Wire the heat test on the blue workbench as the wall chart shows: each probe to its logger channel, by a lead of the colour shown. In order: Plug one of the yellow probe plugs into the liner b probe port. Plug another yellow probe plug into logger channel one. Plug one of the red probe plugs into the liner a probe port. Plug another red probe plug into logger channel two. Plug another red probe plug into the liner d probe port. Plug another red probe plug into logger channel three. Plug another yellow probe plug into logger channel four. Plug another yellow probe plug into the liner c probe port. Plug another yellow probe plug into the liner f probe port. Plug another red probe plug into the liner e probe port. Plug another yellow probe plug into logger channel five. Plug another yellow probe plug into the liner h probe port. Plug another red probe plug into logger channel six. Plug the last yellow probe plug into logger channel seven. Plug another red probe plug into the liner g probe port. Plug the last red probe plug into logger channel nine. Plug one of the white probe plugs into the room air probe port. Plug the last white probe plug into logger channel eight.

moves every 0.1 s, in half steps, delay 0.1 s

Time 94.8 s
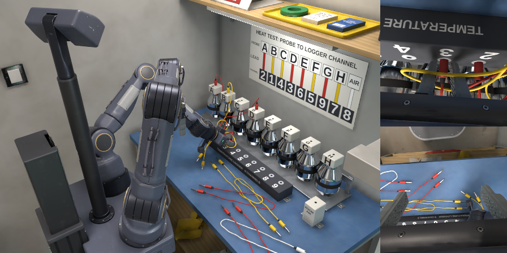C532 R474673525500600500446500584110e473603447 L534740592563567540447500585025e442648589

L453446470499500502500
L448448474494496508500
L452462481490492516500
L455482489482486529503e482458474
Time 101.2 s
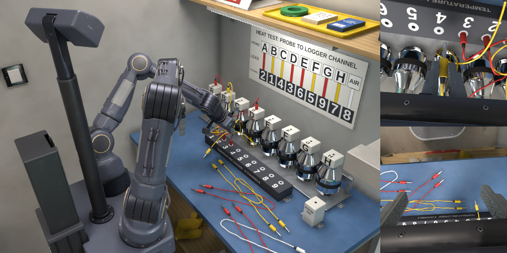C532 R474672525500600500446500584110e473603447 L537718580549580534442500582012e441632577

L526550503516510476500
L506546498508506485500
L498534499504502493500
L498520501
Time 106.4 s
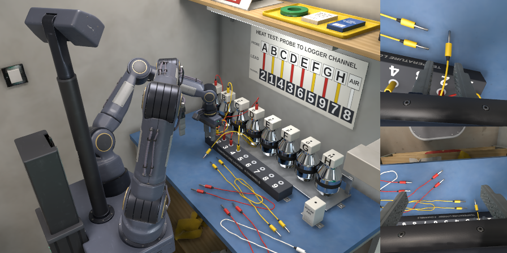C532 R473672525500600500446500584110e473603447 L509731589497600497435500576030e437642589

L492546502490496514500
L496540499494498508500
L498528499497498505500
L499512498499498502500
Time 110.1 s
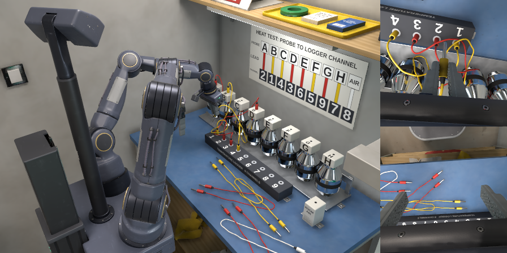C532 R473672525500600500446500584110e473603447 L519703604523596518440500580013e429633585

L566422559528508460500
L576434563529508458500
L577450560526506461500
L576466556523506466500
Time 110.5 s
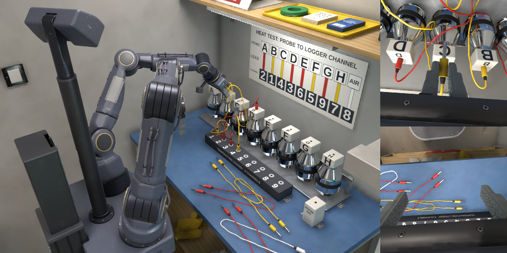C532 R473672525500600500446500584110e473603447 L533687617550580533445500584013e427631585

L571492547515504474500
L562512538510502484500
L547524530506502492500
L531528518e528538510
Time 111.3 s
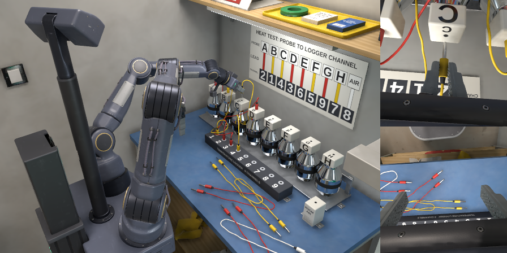C532 R473672525500600500446500584110e473603447 L551691629564566539448500585013e438642588

hold
hold
L499500496
L499506496
L499510498
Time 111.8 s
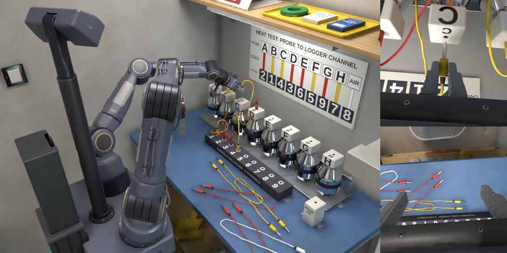C532 R473672525500600500446500584110e473603447 L551691629564566539447500585013e438642588

L499510498
L499508498
L499508498
L497508497
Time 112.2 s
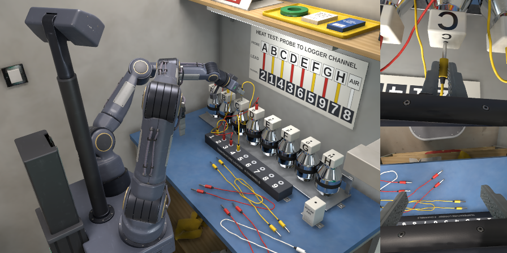C532 R473672525500600500446500584110e473603447 L551694629564566539447500585013e438642588

L497506497
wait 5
L499496496
hold
hold
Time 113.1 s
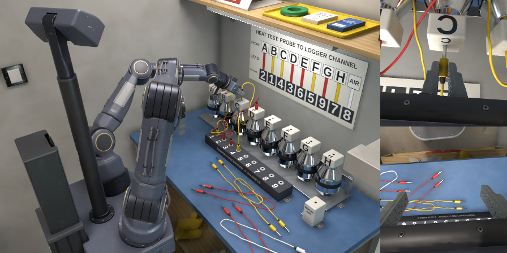C532 R473672525500600500446500584110e473603447 L551695629564566540447500585013e438643588

L499498496
L499504496
L499508496
L499510496
L499510496
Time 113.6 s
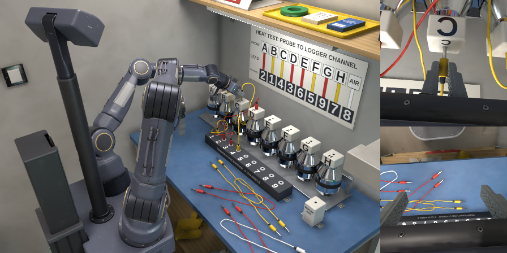C532 R473672525500600500446500584110e473603447 L551696629564566540447500585013e438643588

L499514496
L499516496
L499518496
L499514496
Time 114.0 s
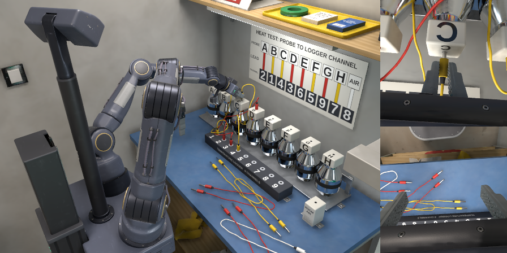C532 R473672525500600500446500584110e473603447 L551698629564566540447500585013e438643588

L499518496
L499522496
L499526496
L499530496
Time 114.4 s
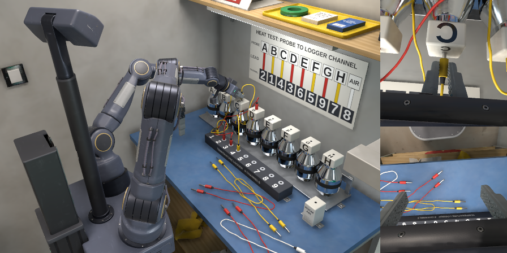C532 R473672525500600500446500584110e473603447 L551698629565564540447500585013e438643588

L499532496
L496528495
L496522495
L496524495
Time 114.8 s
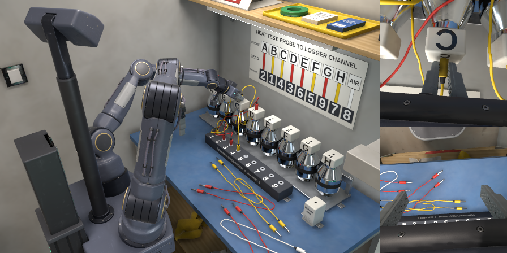C532 R473672525500600500446500584110e473603447 L551701629565564540447500585013e439644588

hold
hold
L498512494499500502512
L496498495500500500500
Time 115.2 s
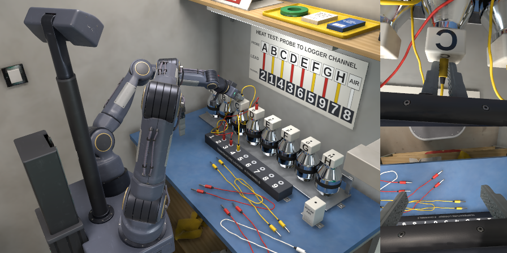C532 R473672525500600500446500584110e473603447 L551701629565564541447500585013e439644588

L491488490
L481476485
L463454474e463464497
L451446469499502502500
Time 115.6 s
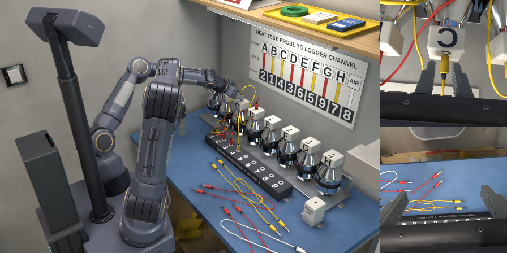C532 R474672525500600500446500584110e473603447 L549699628565564541447500585025e437641587

L452456465497508505500
L459476462493514512500
L469504459490524522500
L478524455488536529503
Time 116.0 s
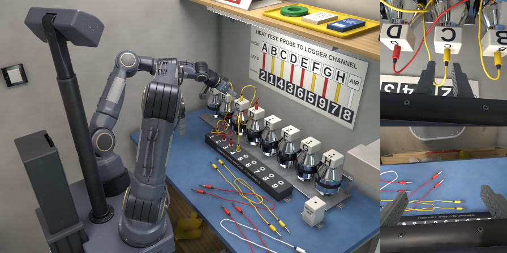C532 R473672525500600500446500584110e473603447 L539691620564569534454500589025e427633587

L482538453487542531500
L484542453489542533500
L482542455492540536500
L484540453495542537500
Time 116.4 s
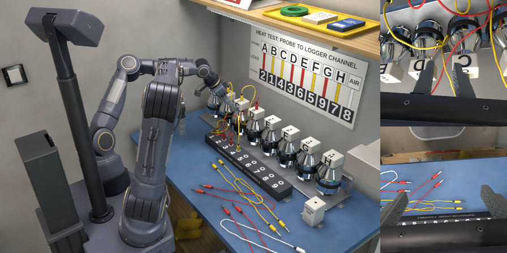C532 R473672525500600500446500584110e473603447 L535699611552585510482500598028e427640592

L483540451498542536500
L482542453502542535500
L482542453505540536500e555534487
L484540455507540536503e557532481
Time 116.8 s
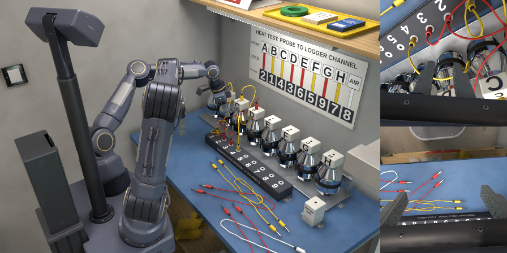C532 R473672525500600500446500584110e473603447 L531708601528596497513500599028e436646592

L484542453510542534500
L482540453512542534500
L482540453514542533500
L482540455518540532500
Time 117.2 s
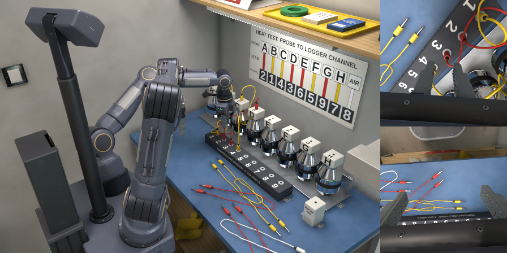C532 R473672525500600500446500584110e473603447 L528717591502600499543500590030e447651587

L482542453519540530500
L482540453521540529500
L482540455525540526500
L482542453526540523500
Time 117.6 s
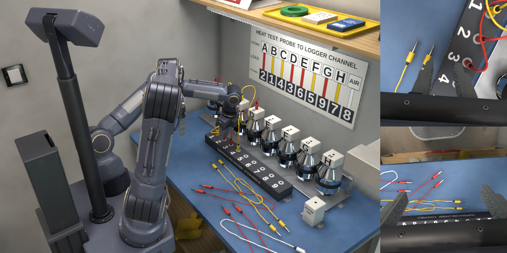C532 R474672525500600500446500584110e473603447 L525725583484598514566500576031e457654579

L483546459527540521500e535514464
L486548467527536519500e534522467
L492552480523530514500
L495556491518526511500
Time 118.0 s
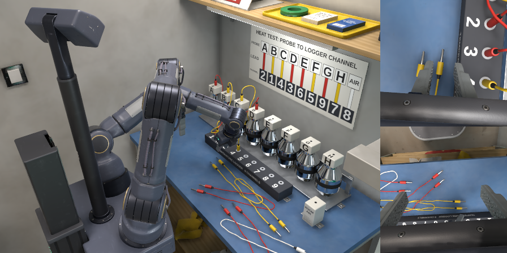C532 R474672525500600500446500584110e473603447 L521736574476588541586500551031e464656571

L497546497512518507500
L498528499507510504500
L499512498
L499502498502502499500
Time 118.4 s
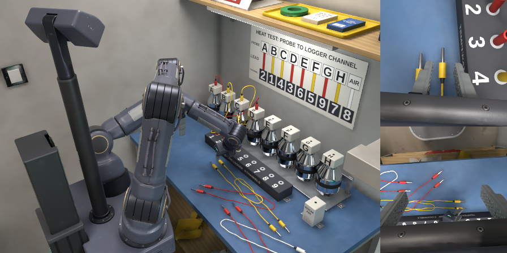C532 R474672525500600500446500584110e473603447 L521745573477583551591500541031e468660567

hold
hold
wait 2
L498500501
L499500502
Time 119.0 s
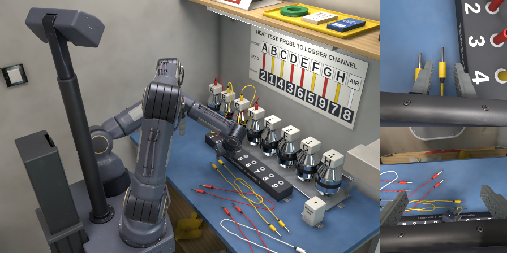C532 R474672525500600500446500584110e473603447 L521745573478583551592500540031e469660567

hold
hold
hold
L499510496500496500497
L498522494500492500494
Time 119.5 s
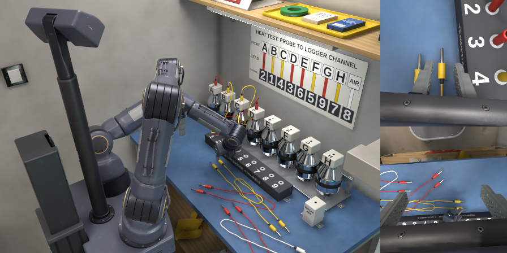C532 R474672525500600500446500584110e473603447 L521745574478583551592500540031e469661567

L498532494500492500500
L499532496500494500500
L498526499
L498518499
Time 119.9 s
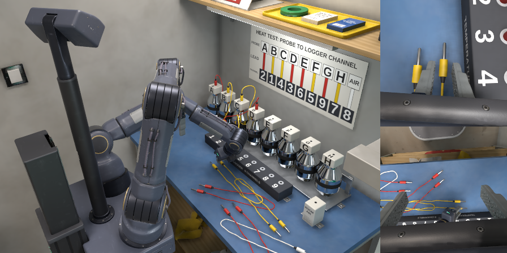C532 R474672525500600500446500584110e473603447 L521752573475583550589500545025e471665566

L498510501
hold
hold
L499498498500500500475
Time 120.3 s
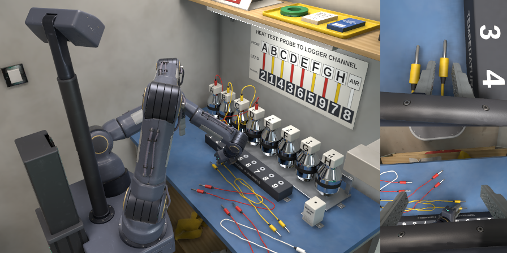C532 R474672525500600500446500584110e473603447 L521754573475583550589500545025e471667565

hold
hold
L498498499
hold
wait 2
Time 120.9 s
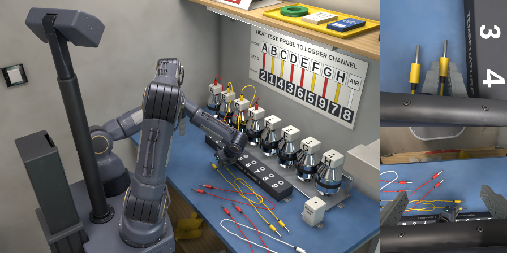C532 R474672525500600500446500584110e473603447 L521754573475583550589500545013e471667565

hold
hold
L498486499498498499500
L499472498493494496500
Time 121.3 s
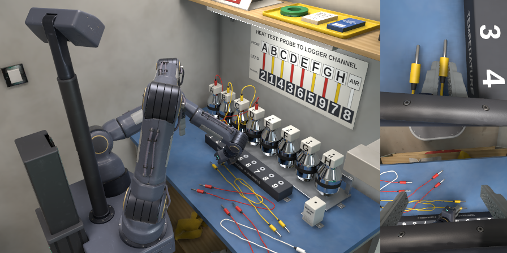C532 R474672525500600500446500584110e473603447 L521754573475583550589500545013e471667565

L500450500488490493500e478476525
L503432497483486491500
L515420489477482486500
L532414480473478481500
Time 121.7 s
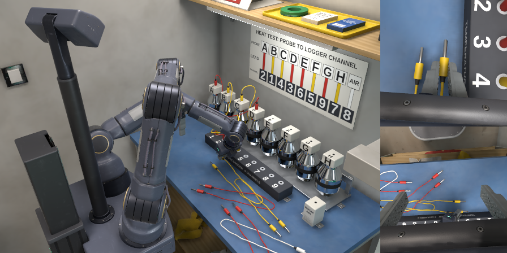C532 R474672525500600500446500584110e473603447 L522745573476588541586500551013e467661570

L549410470470474478500
L562406462467472474500
L568406456468472472500
L568406456470472469500e501490491
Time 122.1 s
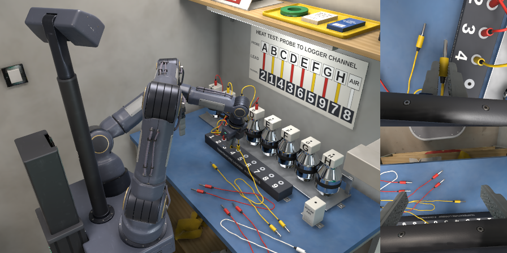C532 R474672525500600500446500584110e473603447 L532726567485598516575500566013e464655571

L568408456471472467500e502492493
L569410458473472466500
L570416462474472464500
L570424468476472463500
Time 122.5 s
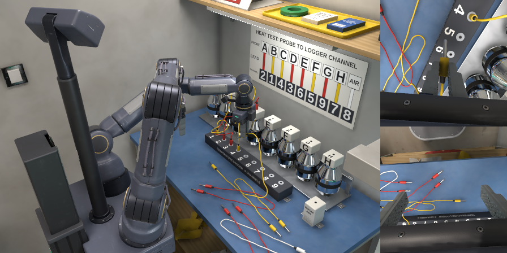C532 R474672525500600500446500584110e473603447 L547706558507600494559500580013e464652568

L568440483480472462500
L567454492481472460500
L566460499483472457500
L567464500483472457500
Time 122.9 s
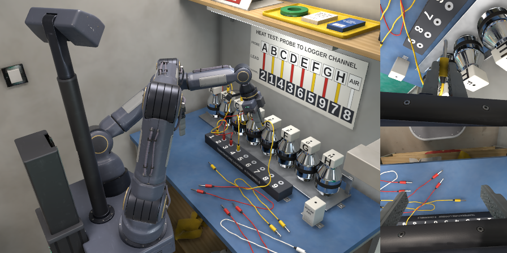C532 R474672524500600500446500584110e473603447 L562693553536592484541500591013e463650568

L567466500487472458500
L566470503490472459500
L565476507492474461500e503508503
L562488512494478466500e511518497
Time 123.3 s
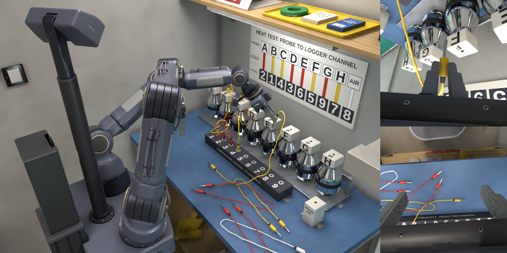C532 R474672525500600500446500584110e473603447 L577685554565574486521500598013e461649571

L560506519497484476500e524532489
L556520525499490484500
L541528523501494489500
L527528519502496493500
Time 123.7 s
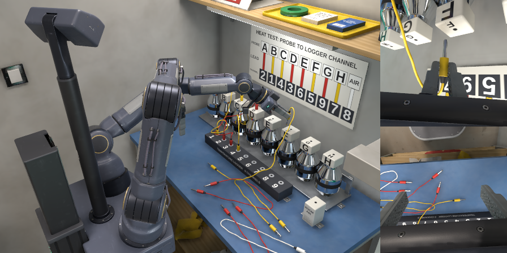C532 R474672525500600500446500584110e473603447 L590686558579561492509501600013e465655569

L513520509
L502512501
hold
L498502499
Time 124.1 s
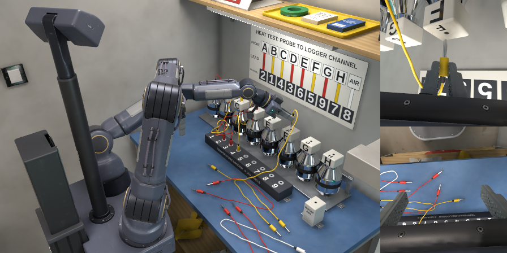C532 R474672525500600500446500584110e473603447 L594691561581558494508500600013e468659567

L498500499
hold
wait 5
L498500499
L498504499
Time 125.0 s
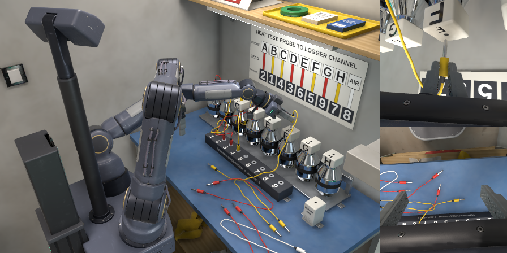C532 R474672525500600500446500584110e473603447 L594691561581558494508500600013e468659568

L498508499
L498510499
L498510501
L498510501
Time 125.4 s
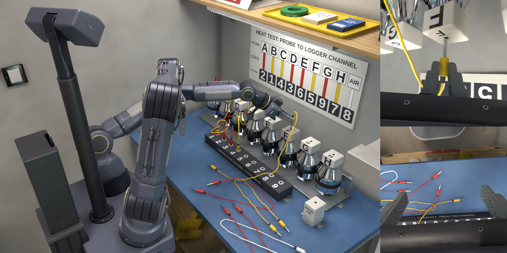C532 R474672525500600500446500584110e473603447 L594693561581558494508500600013e468660568

L498510499
L498510499
L496512499
L496510499
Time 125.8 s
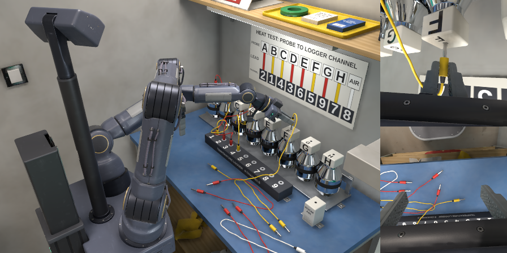C532 R474672525500600500446500584110e473603447 L594695561581558494507499600013e468661568

L496510499
L496514499
L496516499
L496520499
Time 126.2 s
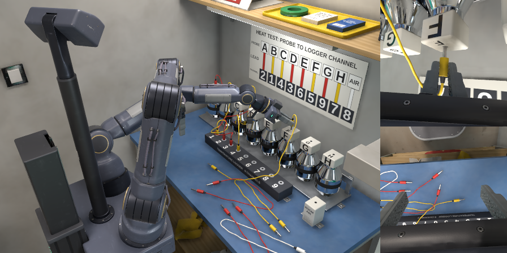C532 R473672524500600500446500584110e473603447 L594696561582557494507500600013e468661569

L496514499
L496520499
L496522499
L496526499
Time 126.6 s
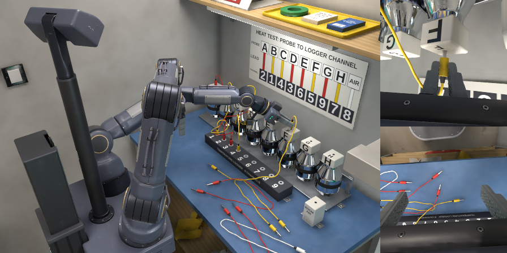C532 R473672524500600500446500584110e473603447 L594698561582556494508500600013e468662570

L496528499
L496528499
L496524499
L496524499
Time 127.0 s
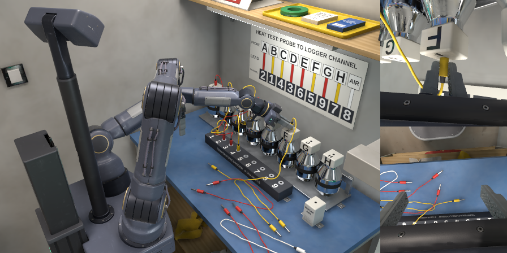C532 R474672525500600500446500584110e473603447 L594701561582557494508500600013e468663570

L496526499
L496528499
hold
hold
L498514499501500504512
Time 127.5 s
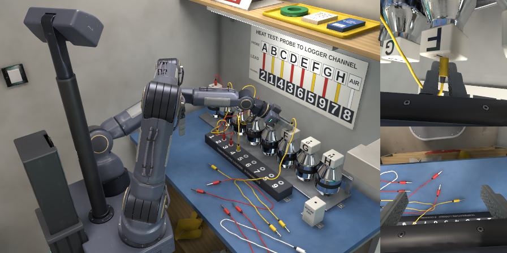C532 R473672524500600500446500584110e473603447 L594701561583556494507500600013e468663570

L496500499500500500500
L487490500
L473478500
L450458501
